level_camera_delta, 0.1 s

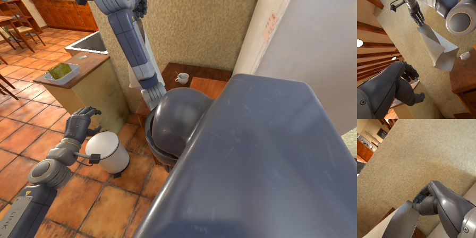R -170 135 638, 1 77 64, 0 -64 77, 0, tips 13 42 124, 17 56 125, 4 53 126, -12 48 122, -27 50 109. L -333 425 350, 1 64 77, 0 77 -64, 45, tips 15 -17 124, 21 -77 126, 4 -77 125, -12 -78 122, -28 -80 109. Camera 620, 0 76 64, 100 0 0

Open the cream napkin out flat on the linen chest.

R500500499500500500500t506530485i503482493m501491496r500500500l500500500 L501500500500500499501t500500500i500499500m500500500r500500500l500500500
